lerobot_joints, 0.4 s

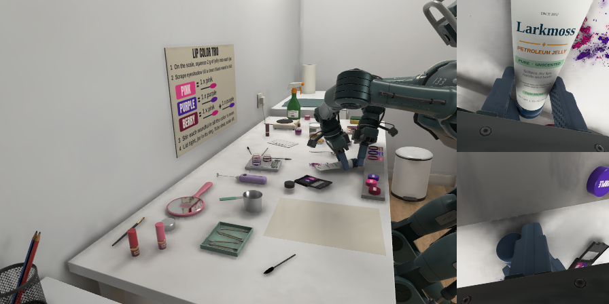R joints 86 31 -99 130 -114 57 -91, 317 23 33, 11 47 -87, -30 86 42, 0. L joints 103 20 -118 98 -56 64 86, 371 25 22, -33 -17 -93, 40 -92 3, 40. Torso joints 260. Base. Camera 296 1169 458, 40 -86 -32, -91 -41 -5
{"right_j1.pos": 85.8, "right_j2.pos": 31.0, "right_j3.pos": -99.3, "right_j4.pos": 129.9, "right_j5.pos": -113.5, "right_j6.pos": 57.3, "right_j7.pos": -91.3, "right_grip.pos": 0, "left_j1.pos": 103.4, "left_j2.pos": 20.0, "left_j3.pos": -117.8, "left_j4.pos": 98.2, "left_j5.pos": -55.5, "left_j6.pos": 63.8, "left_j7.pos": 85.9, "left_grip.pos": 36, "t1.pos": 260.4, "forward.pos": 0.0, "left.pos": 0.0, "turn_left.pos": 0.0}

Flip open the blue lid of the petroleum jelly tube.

{"right_j1.pos": 87.4, "right_j2.pos": 35.2, "right_j3.pos": -99.1, "right_j4.pos": 134.0, "right_j5.pos": -111.6, "right_j6.pos": 59.4, "right_j7.pos": -91.3, "right_grip.pos": 0, "left_j1.pos": 104.9, "left_j2.pos": 20.7, "left_j3.pos": -117.1, "left_j4.pos": 98.4, "left_j5.pos": -54.7, "left_j6.pos": 67.2, "left_j7.pos": 84.1, "left_grip.pos": 27, "t1.pos": 260.4, "forward.pos": -0.2, "left.pos": 0.1, "turn_left.pos": 0.0}
